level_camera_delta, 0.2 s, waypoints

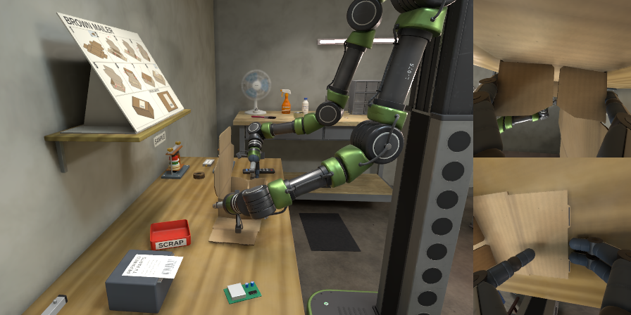R 71 492 1280, -4 97 -23, 16 24 96, 47, tips 0 -33 130, 12 32 130, -12 31 130. L 9 457 942, 10 50 86, -99 0 11, 126, tips 0 87 137, 12 -78 143, -12 -84 139. Base. Camera 498, 0 28 96, 100 1 0

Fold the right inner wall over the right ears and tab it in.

R498502492500500500501t500500500i500500500m500501500 L500500500t500489505i500519506m500500500 B500500500
